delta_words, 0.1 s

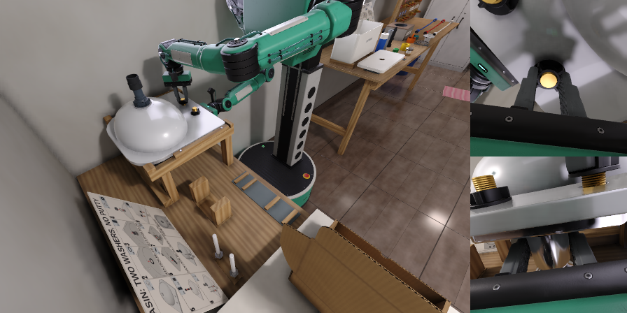R -234 575 841, -70 -12 -70, -71 1 70, 44. L -261 499 886, 1 100 0, -100 1 1, 26. Base. Camera 751, -3 70 71, 100 5 0

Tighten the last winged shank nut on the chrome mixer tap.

R up 2 tipaway 0 close 19 L right 0 cw 27 close 6 B500500500
